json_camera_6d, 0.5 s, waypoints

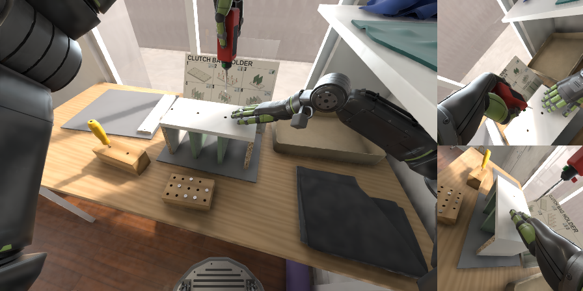R 128 -37 523, -9 62 78, -78 -53 33, 30, tips 55 104 75, 27 144 97, 4 153 102, -18 145 98, -39 120 89. L 24 -270 410, 1 68 73, -55 61 -57, 36, tips 19 -22 124, 20 -73 126, 3 -72 125, -13 -66 121, -27 -68 109. Base. Head 0 47. Camera 524, 0 -68 -74
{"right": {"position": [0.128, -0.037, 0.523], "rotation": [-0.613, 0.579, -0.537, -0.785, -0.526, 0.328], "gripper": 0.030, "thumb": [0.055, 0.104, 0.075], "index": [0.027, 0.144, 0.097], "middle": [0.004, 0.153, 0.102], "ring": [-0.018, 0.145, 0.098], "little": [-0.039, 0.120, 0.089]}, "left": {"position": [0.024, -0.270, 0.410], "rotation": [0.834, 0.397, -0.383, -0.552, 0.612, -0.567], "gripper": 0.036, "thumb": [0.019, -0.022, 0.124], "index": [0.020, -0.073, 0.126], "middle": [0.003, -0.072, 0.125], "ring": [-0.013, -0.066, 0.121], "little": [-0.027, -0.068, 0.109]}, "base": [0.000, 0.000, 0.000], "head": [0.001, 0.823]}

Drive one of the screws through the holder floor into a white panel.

{"right": {"position": [0.129, -0.037, 0.522], "rotation": [-0.613, 0.578, -0.539, -0.785, -0.527, 0.327], "gripper": 0.029, "thumb": [0.055, 0.104, 0.075], "index": [0.027, 0.143, 0.097], "middle": [0.004, 0.153, 0.102], "ring": [-0.018, 0.144, 0.098], "little": [-0.040, 0.123, 0.085]}, "left": {"position": [0.070, -0.240, 0.379], "rotation": [0.831, 0.404, -0.382, -0.556, 0.613, -0.561], "gripper": 0.020, "thumb": [0.020, -0.055, 0.112], "index": [0.020, -0.054, 0.121], "middle": [0.004, -0.061, 0.122], "ring": [-0.012, -0.062, 0.120], "little": [-0.027, -0.068, 0.109]}, "base": [0.000, 0.000, 0.000], "head": [-0.001, 0.822]}
